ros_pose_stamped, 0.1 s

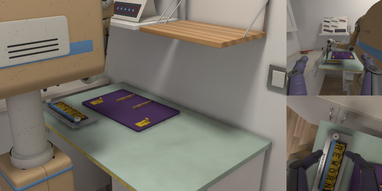R 425 -278 119, 26 0 -96, 23 -97 7, 54, tips 0 -36 146, 0 35 147. L 248 232 444, 12 -99 -7, -99 -12 2, 126, tips 0 75 146, 0 -74 147. Base. Camera -879 311 614, 70 -61 -37, -66 -75 -1
right_pose: {position: {x: 0.4252, y: -0.2781, z: 0.1187}, orientation: {x: 0.984, y: 0.119, z: 0.132, w: 0.018}}
right_gripper: {position: 0.0538}
right_thumb: {thumb_x: 0.0000, thumb_y: -0.0356, thumb_z: 0.1457}
right_index: {index_x: 0.0000, index_y: 0.0349, index_z: 0.1467}
left_pose: {position: {x: 0.2482, y: 0.2325, z: 0.4444}, orientation: {x: 0.551, y: -0.480, z: 0.507, w: 0.457}}
left_gripper: {position: 0.1261}
left_thumb: {thumb_x: 0.0000, thumb_y: 0.0746, thumb_z: 0.1460}
left_index: {index_x: 0.0000, index_y: -0.0741, index_z: 0.1465}
base: {forward: 0.0000, left: 0.0000, turn_left: 0.000}

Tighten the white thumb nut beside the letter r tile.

right_pose: {position: {x: 0.3945, y: -0.2778, z: 0.1435}, orientation: {x: 0.971, y: 0.117, z: 0.205, w: 0.025}}
right_gripper: {position: 0.0541}
right_thumb: {thumb_x: 0.0000, thumb_y: -0.0358, thumb_z: 0.1457}
right_index: {index_x: 0.0000, index_y: 0.0351, index_z: 0.1466}
left_pose: {position: {x: 0.2481, y: 0.2325, z: 0.4445}, orientation: {x: 0.552, y: -0.480, z: 0.507, w: 0.456}}
